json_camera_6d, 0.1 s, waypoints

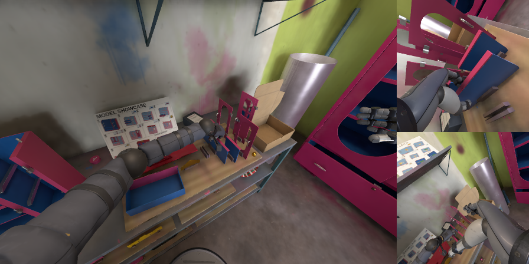R 376 -18 287, -77 -13 62, 59 -52 62, 96, tips 15 -12 123, 21 106 124, 4 106 125, -13 107 122, -28 104 102. L 93 37 773, -20 41 89, -88 33 -35, 34, tips 15 -23 124, 24 -71 125, 7 -72 125, -10 -40 66, -22 -39 60. Base. Camera 1493, 0 -73 -68
{"right": {"position": [0.376, -0.018, 0.287], "rotation": [-0.246, -0.844, -0.476, 0.588, -0.521, 0.619], "gripper": 0.096, "thumb": [0.015, -0.012, 0.123], "index": [0.021, 0.106, 0.124], "middle": [0.004, 0.106, 0.125], "ring": [-0.013, 0.107, 0.122], "little": [-0.028, 0.104, 0.102]}, "left": {"position": [0.093, 0.037, 0.773], "rotation": [0.439, 0.847, -0.298, -0.877, 0.332, -0.348], "gripper": 0.034, "thumb": [0.015, -0.023, 0.124], "index": [0.024, -0.071, 0.125], "middle": [0.007, -0.072, 0.125], "ring": [-0.010, -0.040, 0.066], "little": [-0.022, -0.039, 0.060]}, "base": [0.000, 0.000, 0.000]}

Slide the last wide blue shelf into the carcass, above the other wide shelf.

{"right": {"position": [0.376, -0.018, 0.287], "rotation": [-0.246, -0.844, -0.476, 0.588, -0.521, 0.619], "gripper": 0.096, "thumb": [0.015, -0.012, 0.123], "index": [0.021, 0.106, 0.124], "middle": [0.004, 0.106, 0.125], "ring": [-0.013, 0.107, 0.122], "little": [-0.028, 0.104, 0.102]}, "left": {"position": [0.093, 0.037, 0.773], "rotation": [0.447, 0.843, -0.300, -0.872, 0.334, -0.358], "gripper": 0.025, "thumb": [0.015, -0.027, 0.124], "index": [0.024, -0.067, 0.125], "middle": [0.007, -0.067, 0.125], "ring": [-0.010, -0.040, 0.067], "little": [-0.021, -0.039, 0.060]}, "base": [0.000, 0.000, -0.001]}
